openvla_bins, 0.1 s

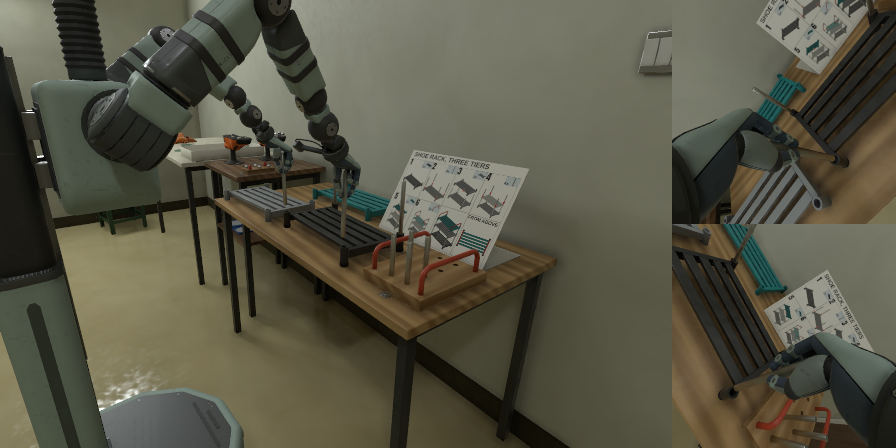R 22 -81 970, -2 94 33, 65 -24 72, 5, tips 13 28 104, 20 44 105, 5 47 105, -8 36 47. L -178 -182 1251, -1 95 33, -87 15 -47, 3, tips 12 -30 105, 19 -43 106, 5 -49 105, -8 -36 47. Base. Camera 1147, 1 -94 -33

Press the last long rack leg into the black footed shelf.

128 129 128 128 128 128 0 128 128 128 128 128 128 128 128 128 128 128 128 128 128 128 128 128 128 0 128 128 128 128 128 128 128 128 128 128 128 128 128 128 128
